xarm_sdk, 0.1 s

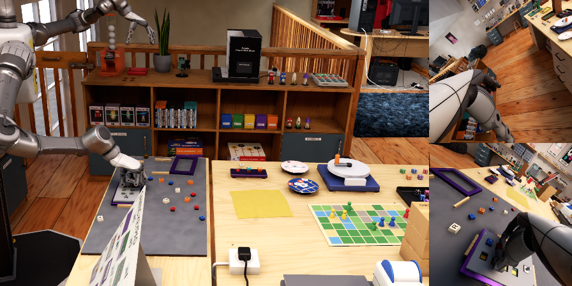R 425 -484 30, 4 5 -100, 92 -40 2, 7, tips 17 35 122, 19 67 122, 7 49 70, -11 46 62. L 618 213 439, 0 0 -100, -100 0 0, 104, tips 9 10 133, 25 -112 135, 6 -113 135, -11 -113 131. Base. Camera 142 -1939 804, 35 86 -37, 93 -37 4
right.set_servo_cartesian([424.6, -483.5, 29.6, 178.9, -3.8, 66.7])
right.set_gripper_position(57)
right.move_thumb(17.1, 34.6, 121.5)
right.move_index(18.6, 66.9, 122.5)
right.move_middle(7.2, 48.5, 70.4)
right.move_ring(-10.9, 46.2, 62.3)
left.set_servo_cartesian([618.2, 213.5, 439.1, 179.9, 0.0, -90.0])
left.set_gripper_position(850)
left.move_thumb(8.8, 10.0, 133.1)
left.move_index(24.9, -112.4, 134.9)
left.move_middle(6.5, -112.6, 135.3)
left.move_ring(-11.3, -113.2, 131.3)
base.move(0.0, 0.0, 0.0)

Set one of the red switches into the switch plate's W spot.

right.set_servo_cartesian([424.5, -484.3, 29.1, 178.9, -3.6, 66.6])
right.set_gripper_position(91)
right.move_thumb(16.5, 31.8, 121.7)
right.move_index(18.2, 69.3, 123.3)
right.move_middle(7.2, 48.5, 70.3)
right.move_ring(-10.9, 45.6, 63.0)
left.set_servo_cartesian([618.3, 213.4, 439.1, 179.9, 0.0, -90.0])
base.move(0.0, 0.1, 0.0)
